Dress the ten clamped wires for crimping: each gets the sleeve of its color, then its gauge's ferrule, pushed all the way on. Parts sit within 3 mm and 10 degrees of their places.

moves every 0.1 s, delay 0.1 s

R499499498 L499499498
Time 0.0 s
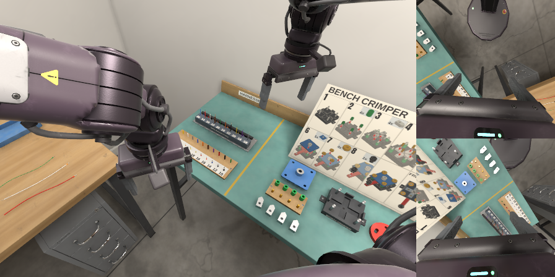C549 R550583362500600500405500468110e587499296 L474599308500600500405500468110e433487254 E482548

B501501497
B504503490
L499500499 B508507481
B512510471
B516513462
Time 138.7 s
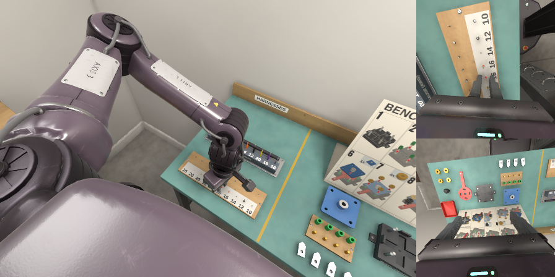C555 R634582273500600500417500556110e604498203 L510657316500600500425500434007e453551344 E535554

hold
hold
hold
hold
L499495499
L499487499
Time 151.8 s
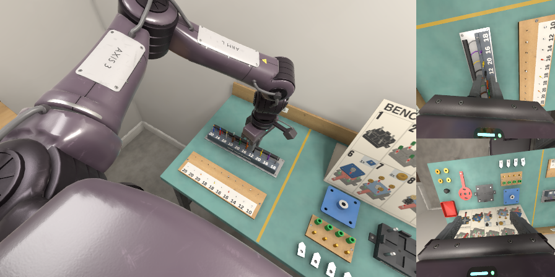C555 R634582272500600500417500556110e604498203 L539643347500600500425500434018e472540342 E535554

hold
L499494500
L498487499
L496481498
L492480497
L481487493
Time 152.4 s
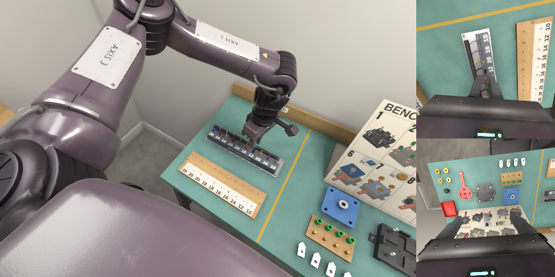C555 R634582272500600500417500556110e604498203 L538638346500600500425500434018e470537342 E535554

L469495488
L458499484
L453500481
L451500480
L453500481e460499496
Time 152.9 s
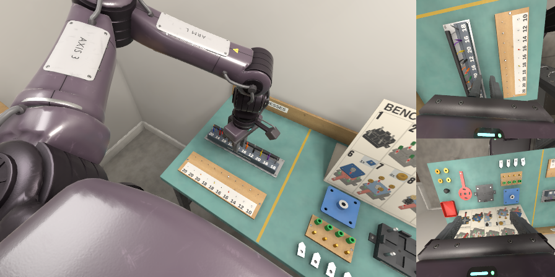C555 R634582272500600500417500556110e604498203 L519635338500600500425500434018e449535342 E535554

L454501481e460501494
L454504481e459506492
L459516483e468511492
L468529487e478520495
L481538492e492527500
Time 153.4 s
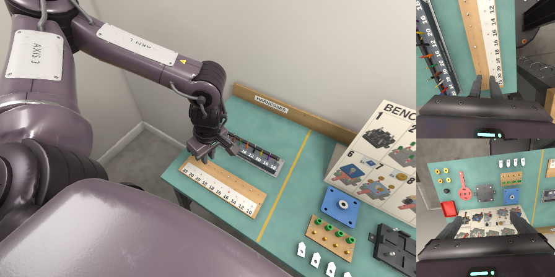C555 R634582273500600500417500556110e604498203 L496640329500600500425501434018e429540338 E535554

L492540497e501529503
L498530499e504522503
L500516499
L500507499
L500504498
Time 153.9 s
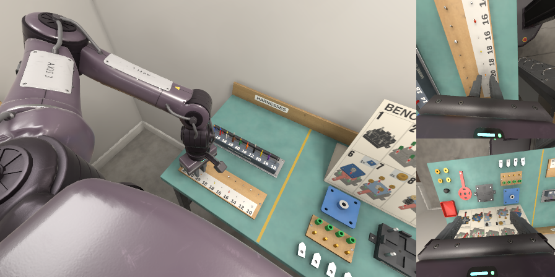C555 R634582273500600500417500556110e604498203 L492655327500600500425500434018e429549339 E535554

L499503499
hold
hold
hold
L500500499
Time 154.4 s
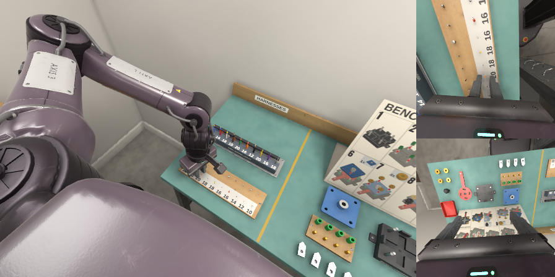C555 R634582273500600500417500556110e604498203 L492657327500600500425500434018e430550339 E535554

hold
L499499499500500500483
hold
hold
hold
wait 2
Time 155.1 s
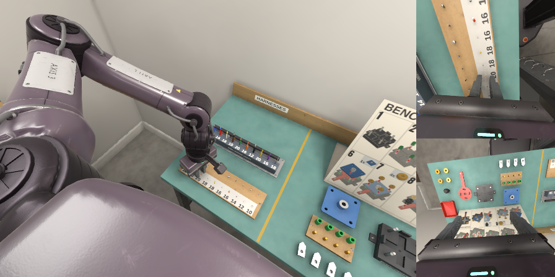C555 R634582273500600500417500556110e604498203 L492657327500600500425500434004e430550339 E535554

L499500499
hold
hold
L499495499
L499487499
L501471499
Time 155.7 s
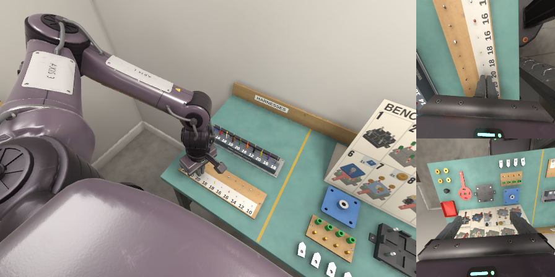C555 R634582273500600500417500556110e604498203 L492655327500600500425500434003e429549339 E535554

L505458500
L518456504
L532461509
L544475513
L551489514e552489511
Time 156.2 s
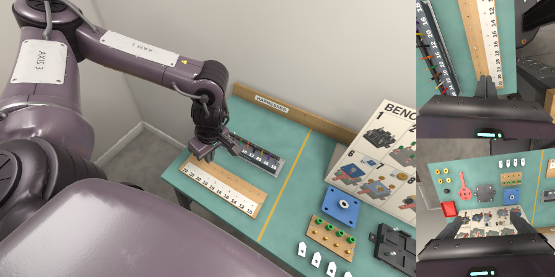C555 R634582273500600500417500556110e605498203 L503635331500600500425500434003e432542340 E535554

L553497514
L552499514
L551500513e554494499
L550499513e553491495
L544498513e545495493
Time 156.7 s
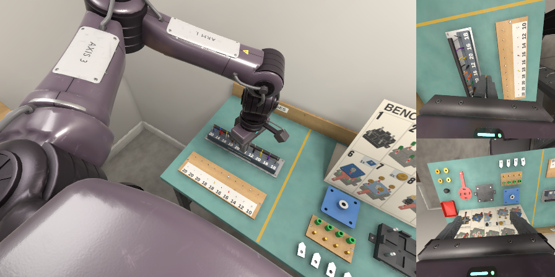C555 R634582272500600500417500556110e604498203 L534634340499600500425499434003e466537342 E535554

L535499510
L520502506
L507504503
L499505501
L497505499
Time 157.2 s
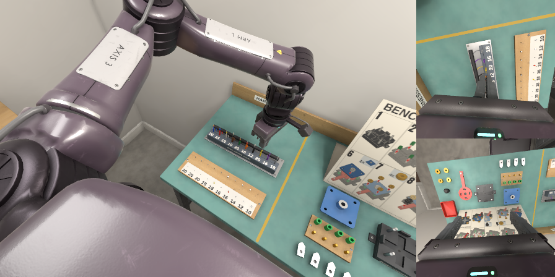C555 R633582272500600500417500556110e604498203 L544636343500600500425500434003e475537341 E535554

L498505499
L499504500
L499501500
hold
hold
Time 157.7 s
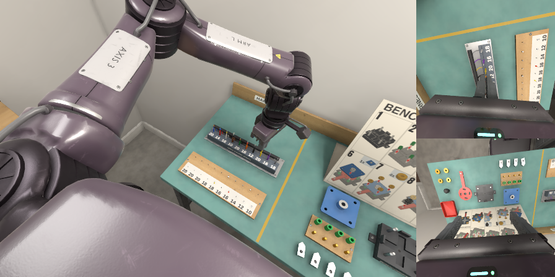C555 R634582272500600500417500556110e604498203 L544638343500600500425500434003e476539341 E535554

hold
L498501500
L498503500
L499505500
L499504500
L498502499
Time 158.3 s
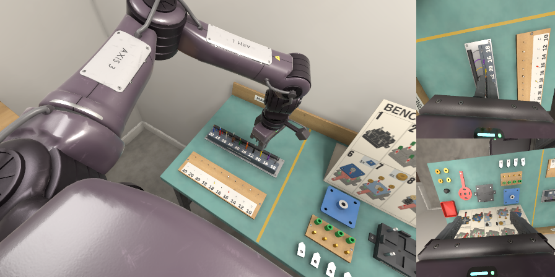C555 R634582272500600500417500556110e604498203 L544639343500600500425500434003e476539341 E535554

hold
hold
hold
L499502500
L499504500
L499506499
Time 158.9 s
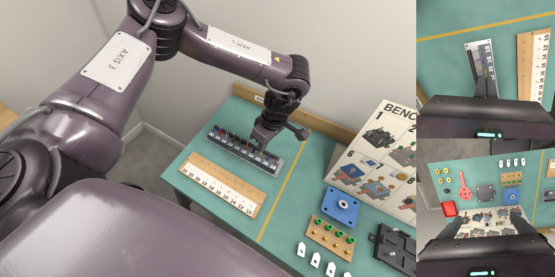C555 R634582272500600500417500556110e604498203 L544640343500600500425500434003e476540341 E535554

L499506499
L498504499
L498503499
hold
L498503499500500500514
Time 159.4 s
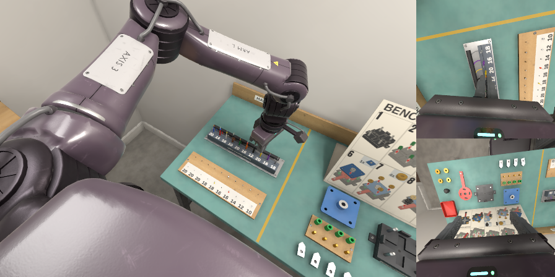C555 R634582272500600500417500556110e604498203 L544642343500600500425500434003e477541341 E535554

hold
hold
hold
hold
L499500500
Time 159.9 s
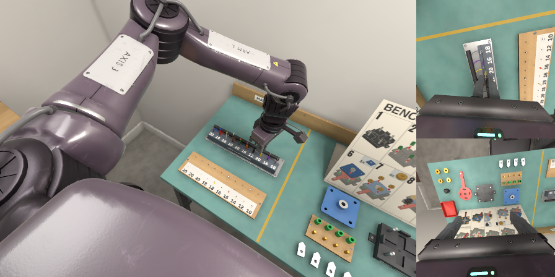C555 R634582273500600500417500556110e604498203 L544643343500600500425500434015e477542341 E535554

hold
hold
hold
hold
hold
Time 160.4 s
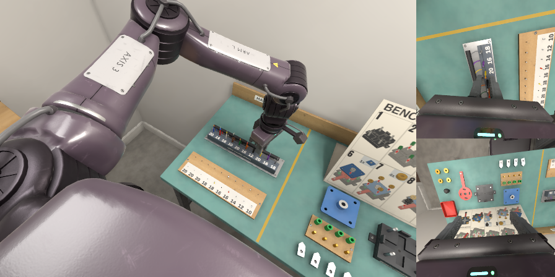C555 R634582272500600500417500556110e604498203 L544643343500600500425500434017e477542341 E535554

L499493500
L498486499
L496482497
L492481493
L483488483
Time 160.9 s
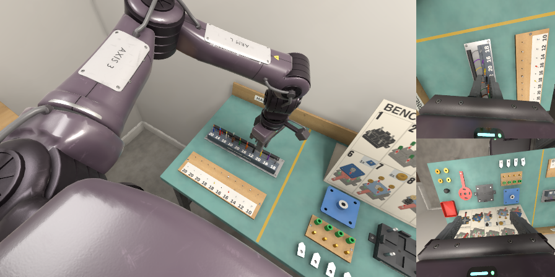C555 R634582272500600500417500556110e604498203 L543636342500600500425500434017e474538341 E535554

L473495473
L466499466
L464500463
L463501462
L464504463e483501501
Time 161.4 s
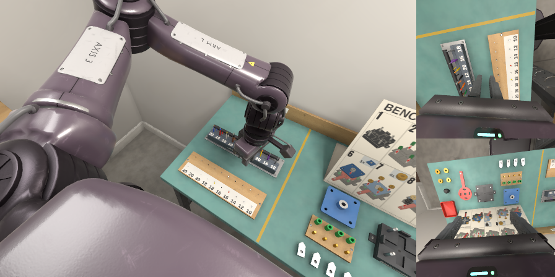C555 R634582272500600500417500556110e604498203 L527635324501600500425501434017e461538343 E535554

L469515467
L475528474
L484538484
L493541493
L497531498
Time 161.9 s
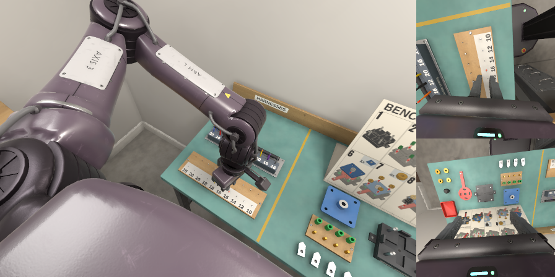C555 R634582273500600500417500556110e604498203 L516651312500600500425500434017e459547344 E535554

L498517500
L499508500
L499505499
L499503499
hold
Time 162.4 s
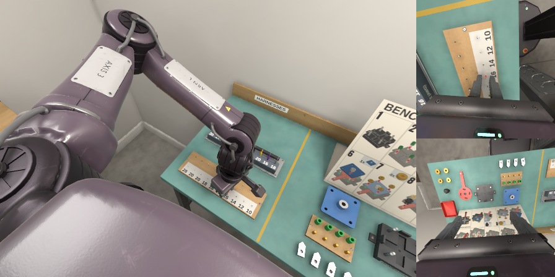C555 R634582273500600500417500556110e604498203 L516657312500600500425500434017e460550344 E535554

hold
L499500499
L499500499
hold
L499499500500500500483
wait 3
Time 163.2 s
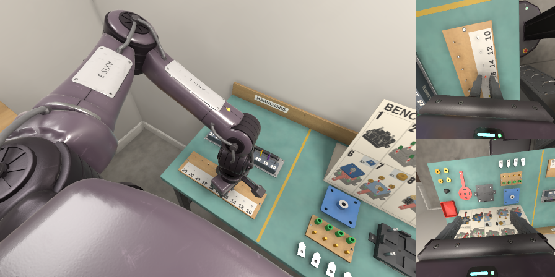C555 R634582273500600500417500556110e604498203 L516657312500600500425500434017e460550344 E535554

hold
hold
hold
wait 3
L499494499
L499486500
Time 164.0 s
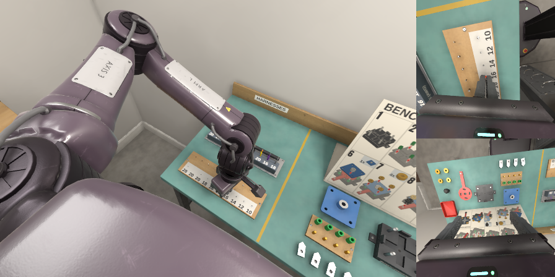C555 R634582273500600500417500556110e604498203 L516657312500600500425500434003e460550344 E535554

L501471501
L504458503
L515455511
L527462521e511477497
L537477528e523484496
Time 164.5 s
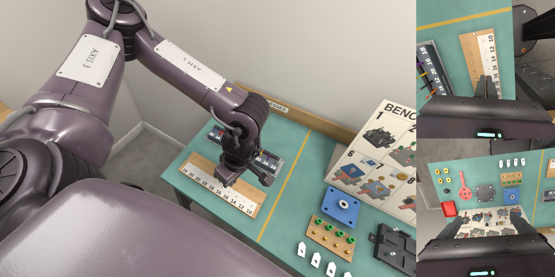C555 R634582273500600500417500556110e604498203 L519641315501600500425501434003e458541344 E535554

L542490532
L544497534
L542499533
L536500529
L529500523
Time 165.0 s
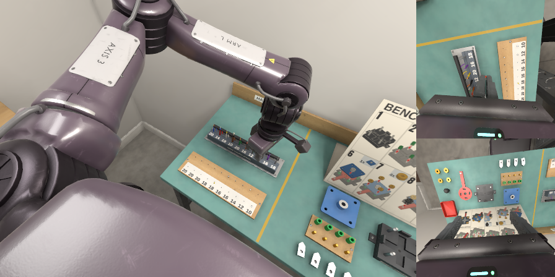C555 R634582273500600500417500556110e604498203 L543634334500600499425499434003e476537340 E535554

L517502514
L506504506
L500505501
L498505500
L498504499
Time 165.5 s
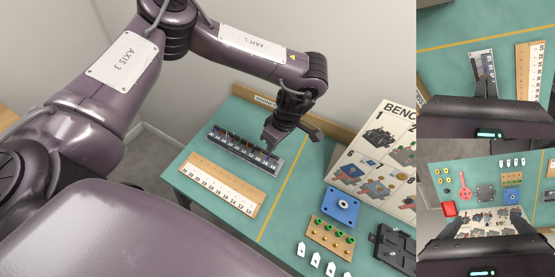C555 R633582272500600500417500556110e604498203 L550636339500600500425500434003e481539339 E535554

L499503499
hold
hold
hold
hold
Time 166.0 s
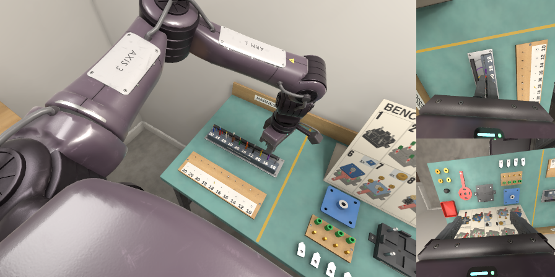C555 R634582272500600500417500556110e604498203 L550637339500600500425500434003e481540339 E535554

L497501500
L498503500
L498504500
L499504500
hold
hold
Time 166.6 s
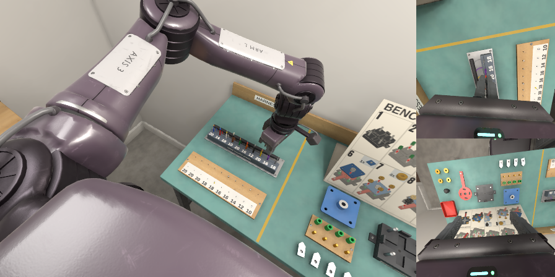C555 R634582272500600500417500556110e604498203 L550639339500600500425500434003e482541339 E535554

hold
L498502499
L498505499
L499506499
L499506500
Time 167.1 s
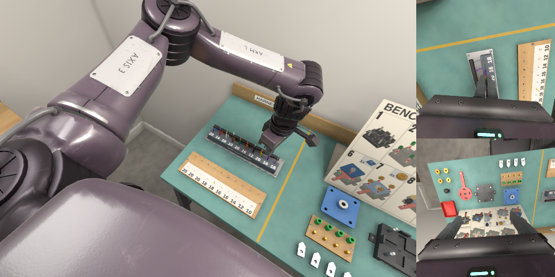C555 R634582272500600500417500556110e604498203 L550641339500600500425500434003e482542339 E535554

L498505500
L498503499
L498503499
L498503499500500500514
hold
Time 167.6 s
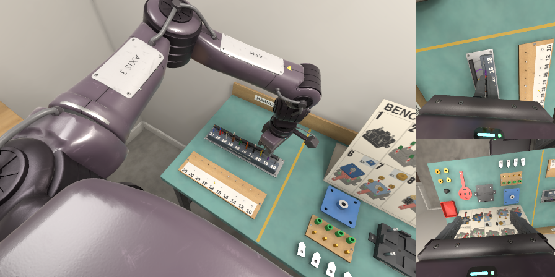C555 R634582273500600500417500556110e604498203 L550642339500600500425500434003e482542339 E535554

hold
hold
hold
hold
hold
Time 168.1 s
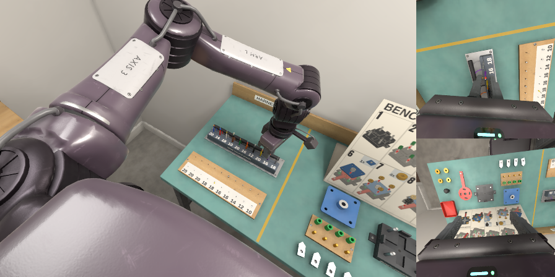C555 R634582273500600500417500556110e604498203 L550643339500600500425500434017e482543339 E535554

L498498500
hold
hold
hold
L499492499
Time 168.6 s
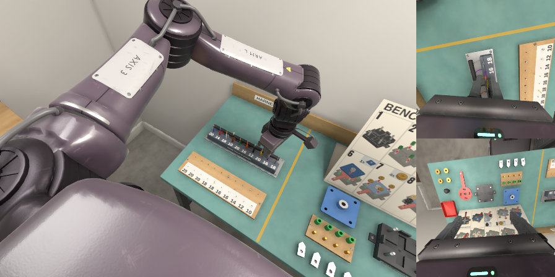C555 R634582272500600500417500556110e604498203 L550643339500600500425500434017e482543339 E535554

L498485499
L493481498
L486482494
L472488488
L458497483
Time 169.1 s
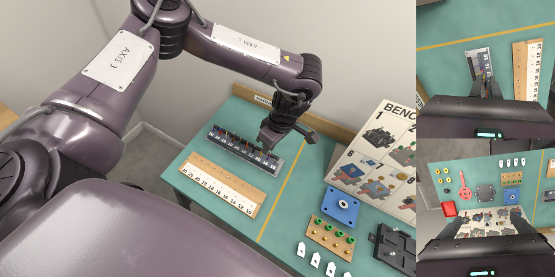C555 R633582272500600500417500556110e604498203 L546635337500600500425500434017e478539340 E535554

L450500480
L447500479e459497505
L446500478e459497502
L448502478
L452511480
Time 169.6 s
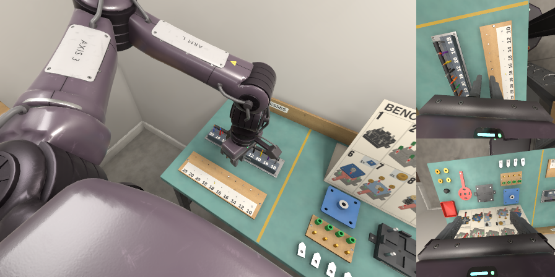C555 R634582273500600500417500556110e604498203 L517636325501600500425501434017e451537343 E535554

L458523482
L472537488
L486544495
L495535499
L499521499
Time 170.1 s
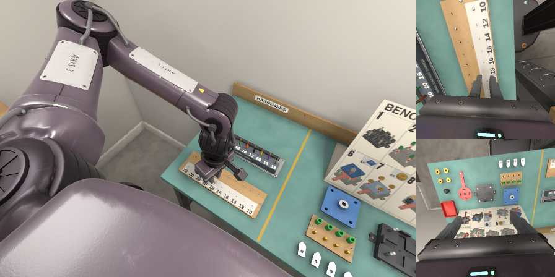C555 R634582273500600500417500556110e604498203 L504654320500600500425500434017e444547343 E535554

L500510499
L499505499
L499502499
L499501499
hold
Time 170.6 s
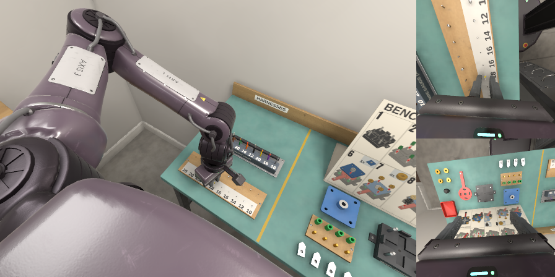C555 R634582273500600500417500556110e604498203 L504657320500600500425500434017e445549343 E535554

hold
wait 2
L499499499500500500483
hold
L500500500
hold
